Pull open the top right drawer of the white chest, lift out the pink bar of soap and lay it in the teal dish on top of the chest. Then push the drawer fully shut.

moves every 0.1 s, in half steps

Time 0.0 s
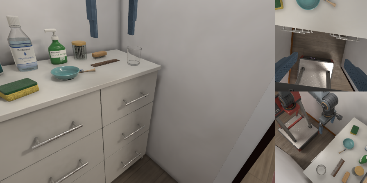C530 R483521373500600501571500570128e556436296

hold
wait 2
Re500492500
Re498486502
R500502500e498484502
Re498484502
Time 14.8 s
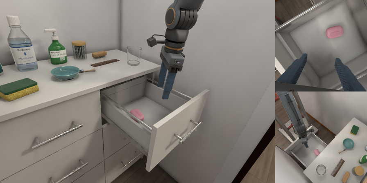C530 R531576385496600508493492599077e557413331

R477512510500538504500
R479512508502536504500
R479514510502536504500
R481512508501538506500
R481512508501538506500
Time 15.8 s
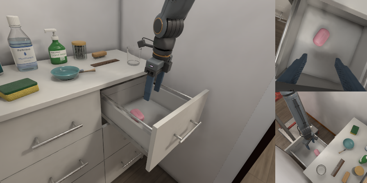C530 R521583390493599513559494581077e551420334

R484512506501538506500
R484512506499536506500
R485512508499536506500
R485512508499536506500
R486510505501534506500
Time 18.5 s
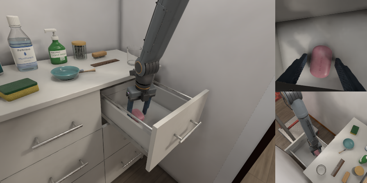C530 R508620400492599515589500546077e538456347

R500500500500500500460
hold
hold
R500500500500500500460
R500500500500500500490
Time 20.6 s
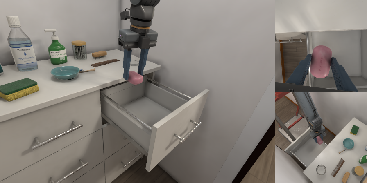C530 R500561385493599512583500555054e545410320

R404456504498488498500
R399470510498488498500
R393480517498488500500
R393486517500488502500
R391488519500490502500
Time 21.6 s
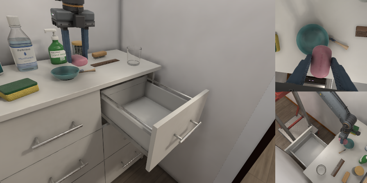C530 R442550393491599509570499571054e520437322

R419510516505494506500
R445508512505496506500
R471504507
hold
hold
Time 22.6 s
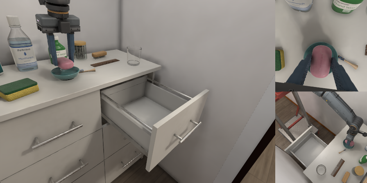C530 R429557396487599512568500574054e514451323

R502540500
R500532500
R500526500
R500512500
hold
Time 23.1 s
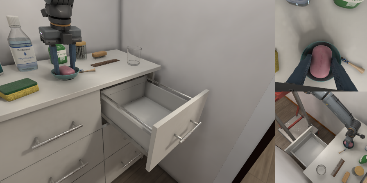C530 R429565396487598512568500574054e513455324

hold
R500500500500500500510
R500500500500500500507
hold
hold
hold
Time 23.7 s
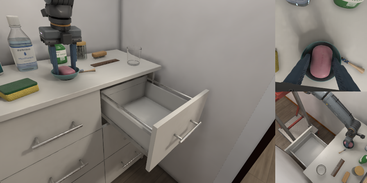C530 R429565396487598512568500574061e513455324

hold
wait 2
R502476500
R506452497
R525438489496498498500
R548450481490496497500
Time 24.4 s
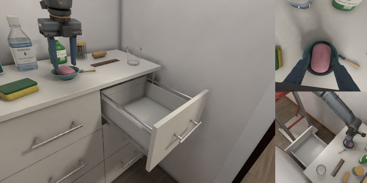C530 R431557395488599511567500574061e515448323

R576470472484494498500
R593494467482492498500
R603504464482492500500
R601506462482494500500
R601506462482494502500
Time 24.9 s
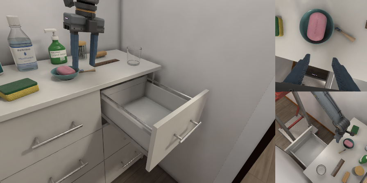C530 R455554386488599496563511577061e527430324

R603508462482496504500
R601508464485496508500
R599510464485496510500
R597510466487498513500
R597512466489500515500
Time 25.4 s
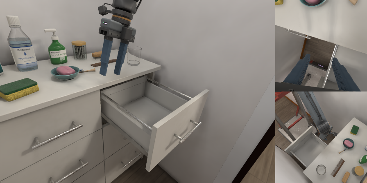C530 R481556376480596482558527577061e542417325

R595512466496500517500
R595514468498500516500
R595514468502502516500
R598516470503504514500
R598516470507506511500
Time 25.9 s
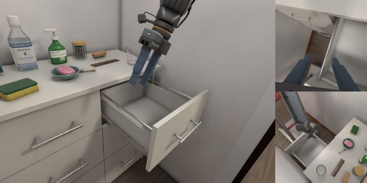C530 R507560368465592482555536576061e559408326

R598516472509506509500
R598516470511506505500
R600516472510508501500
R600516474512508497500
R602518474512508495500
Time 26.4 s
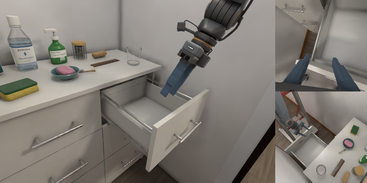C530 R531564361460591492558532575061e573402324

R600520474511506493500
R600526474511506493500
R590538479508504495500
R573550487502502498500
R542552496500500504500
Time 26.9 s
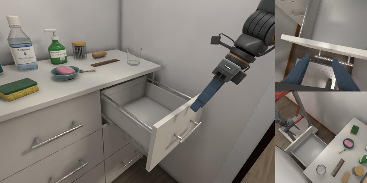C530 R558573354463593502563523574061e586404329

R514544503499500508500
R500526504
hold
R498500500
hold
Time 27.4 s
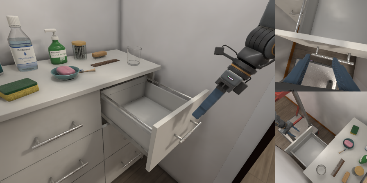C530 R560579355460591502562526574061e589410335

R498504500500500500460
R494520505500500500460
R491538509500500500460
R485546516
R482544520500500500460
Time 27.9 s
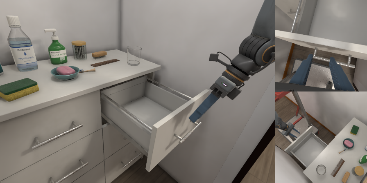C530 R559585356460591501562526574046e587416341

R476530524500500500465
R471516529
R458504542
R445500554
R427500572
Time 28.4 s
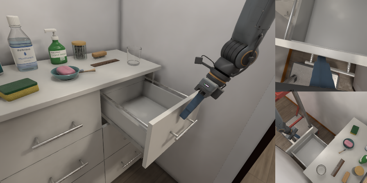C530 R550590366460592501562526574000e580421344

R421500578
R416500583
R416500583
R416500583
R416500583
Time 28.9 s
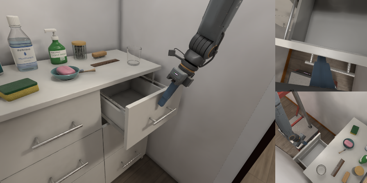C530 R530591385460592501562526574000e568427346

R414500585
R414500583
R416500583
R421500576502500502500
R434500565
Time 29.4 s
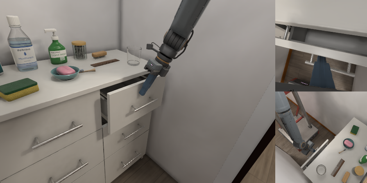C530 R510591406460592500562526574000e558438349

R451500549
R461500536
R469500529
R472500525
R478498522
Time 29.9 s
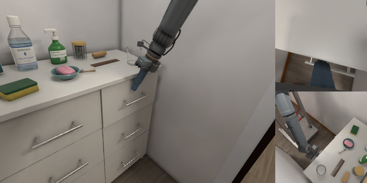C530 R501591414460592501562526574000e554444350

R485498514
hold
hold
R513494487502502502540
R537488464502502502540
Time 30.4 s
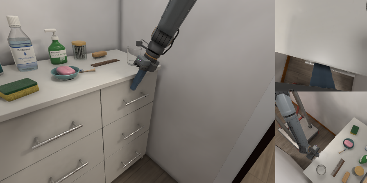C530 R500591415461592500562526574000e554444350

R558476442502500502540
R564466437502500502540
R566452435500500502540
R560450442498500500540
R545458451498498500540
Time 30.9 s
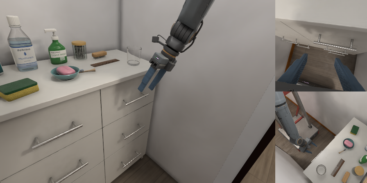C530 R516582400459591502562526574074e563426343

R531472467498498498540
R517486484500500498524
R505494493500500500500
hold
hold
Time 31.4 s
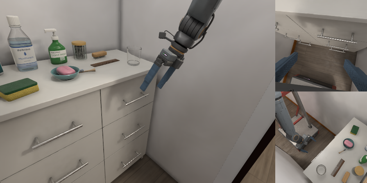C530 R521577394459591502562526574128e566421340

hold
hold
hold
hold
hold
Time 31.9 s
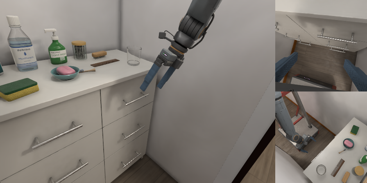C530 R521577394459591502562526574128e566421340

hold
hold
hold
hold
hold
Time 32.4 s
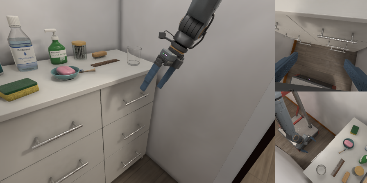C530 R521577394459591502562526574128e566421341

done
